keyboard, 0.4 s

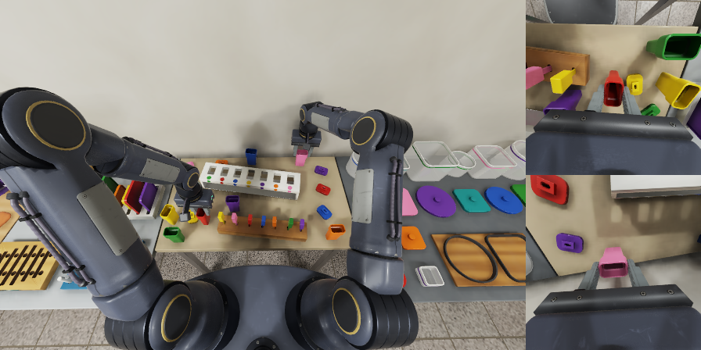R 171 670 598, 0 100 6, -100 0 10, 50. L -217 671 321, 0 100 0, -100 0 6, 31. Base. Camera 748, 0 81 58, 100 0 0

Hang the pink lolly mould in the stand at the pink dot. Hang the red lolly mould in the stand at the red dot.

R> r10 e2 x10 L> r17 w3 x9
